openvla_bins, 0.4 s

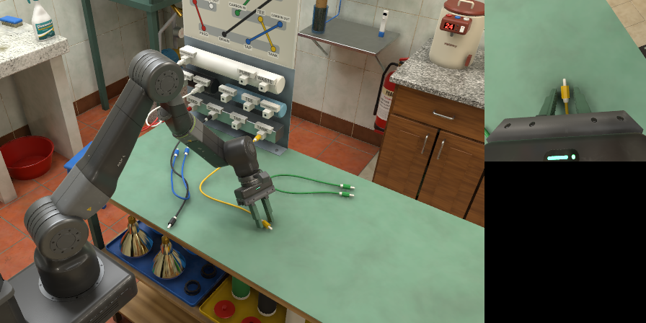R 67 177 1360, 32 93 17, -79 36 -49, 32. Base. Camera 979, 2 -80 -60

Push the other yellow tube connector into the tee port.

128 129 129 128 128 128 0 128 128 128
